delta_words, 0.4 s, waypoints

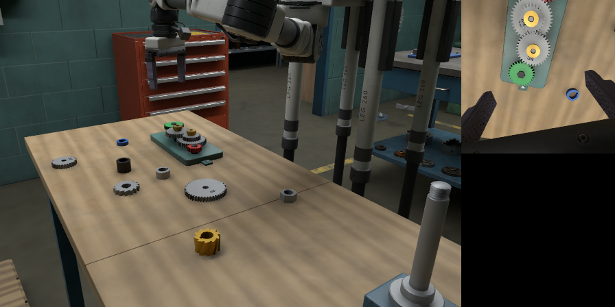R -174 223 1088, 1 100 -1, -53 -1 -85, 110. Base. Camera 416, 0 38 93, 100 0 0

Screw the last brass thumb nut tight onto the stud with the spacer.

done
